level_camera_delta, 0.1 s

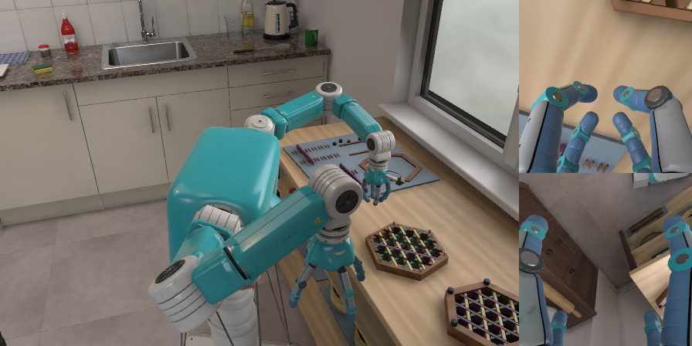R 108 630 640, 0 100 0, 90 0 43, 126, tips 0 -73 123, 72 0 123, 0 72 123, -72 0 123. L 361 899 1327, 1 100 0, -4 0 -100, 25, tips 0 20 123, 20 0 123, 0 -19 123, -20 0 123. Base. Camera 974, -1 51 86, 100 3 0

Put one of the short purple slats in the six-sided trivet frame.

R500500500500500500500t500500500m500500500 L484500563500513500501i500500500m500500500r500500500 B500500500
